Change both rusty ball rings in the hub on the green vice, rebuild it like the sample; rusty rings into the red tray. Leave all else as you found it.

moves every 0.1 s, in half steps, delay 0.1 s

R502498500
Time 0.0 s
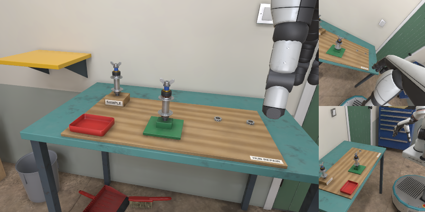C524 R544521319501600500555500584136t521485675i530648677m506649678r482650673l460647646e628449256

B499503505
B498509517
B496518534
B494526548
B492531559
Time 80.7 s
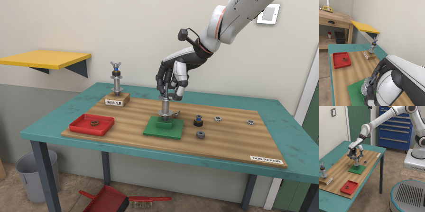C524 R507567415478597487451500587016t524540654i525592656m509562604r486557592l470555583e568458309

Rm500500495r500500496l501501496
Rt501512496m500500495r500500496l501501497
Rm500500496r500500496l501501497
Rm500500496r500501496l500501497
R503494499m500500496r499501496l500501497
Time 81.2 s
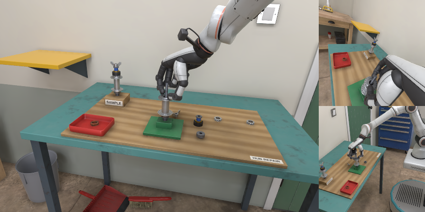C524 R507567415478597487451500587015t525540654i525591656m509561595r486558585l470557577e568458309

R503480497m500500496r499501496l500501497
R502462496m500501496r499501497l500501497
R501446498
R501440498m500502498r500502498l500501498
R501436498
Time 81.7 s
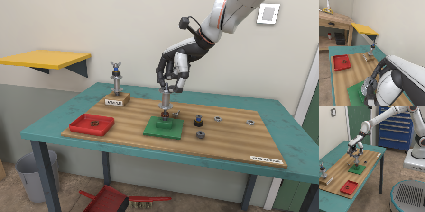C524 R507559415477597488451500587016t525540655i525591656m509562590r486559581l469559573e569457306

R502436496
R502434496
R503436497
R503436499
R502436501
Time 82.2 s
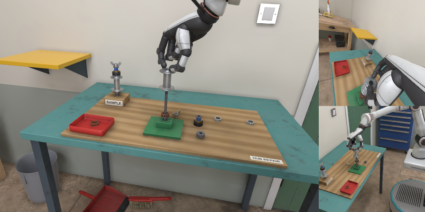C524 R508542415477597488451500587016t525540655i525591656m509563589r486560580l469560572e570454301

R500444511
R497458527
R493486551
R490516572
R491540581
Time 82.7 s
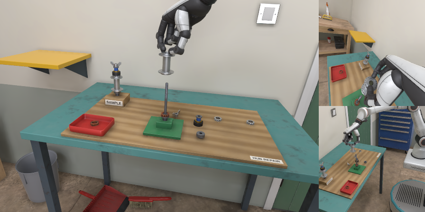C524 R506532424478597487451500587016t525540655i525591656m509563589r486560580l469560572e569456305

R491554581
R494570569
R495584552
R497592538
R499600528
